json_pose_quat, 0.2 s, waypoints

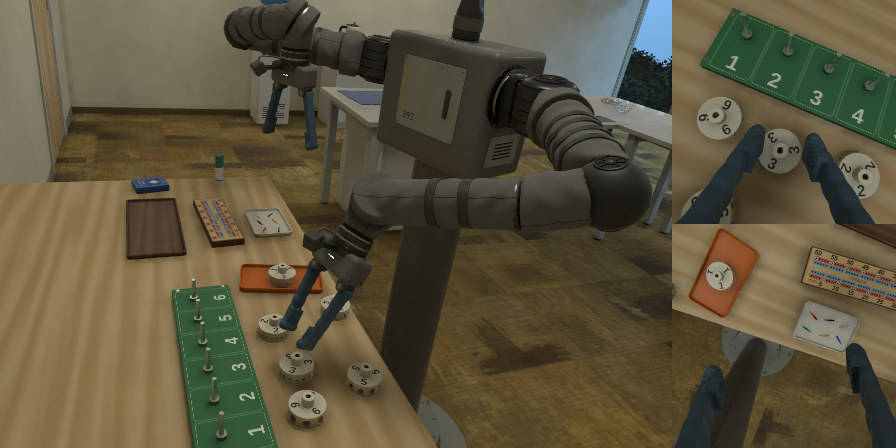R 347 -176 280, 0 0 -100, 20 -98 0, 124. L 573 230 90, 50 -3 -87, -5 -100 0, 40. Camera 996 793 637, -58 -69 -44, -79 60 11
{"right": {"position": [0.347, -0.176, 0.280], "rotation": [0.000, -0.995, -0.102, 0.000], "gripper": 0.124}, "left": {"position": [0.573, 0.230, 0.090], "rotation": [0.009, 0.966, -0.026, 0.258], "gripper": 0.040}}

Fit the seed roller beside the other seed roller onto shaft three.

{"left": {"position": [0.573, 0.230, 0.085], "rotation": [0.006, 0.965, -0.030, 0.259]}}
